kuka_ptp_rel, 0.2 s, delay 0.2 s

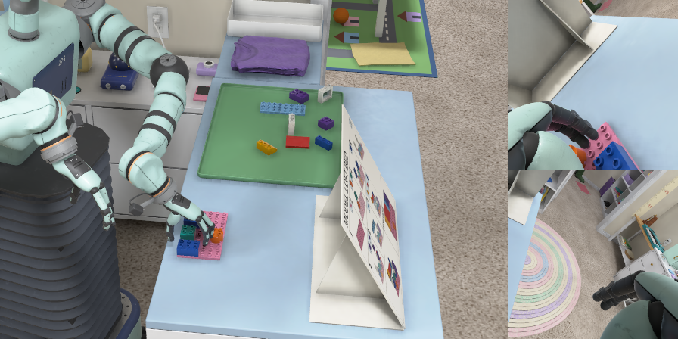R joints 112 117 -84 133 -126 91 -143, 413 -391 272, 0 0 -100, 93 -38 0, 81, tips 13 -10 103, 18 89 104, 3 90 105. L joints 99 -1 -86 65 83 -103 137, 507 -160 44, 1 1 -100, -97 -23 -1, 63, tips 13 -1 104, 18 -76 105, 4 -77 105. Torso joints 201. Base. Camera 1026 -1397 1204, -23 77 -59, 95 31 3

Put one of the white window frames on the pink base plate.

L: PTP_REL {A1 0.01, A2 0.01, A3 0.01, A4 0.05, A5 0.02, A6 -0.04, A7 0.05}
L: GRIP(61.9)
L: SET_middle({middle_x -0.1, middle_y 1.6, middle_z 0.0})
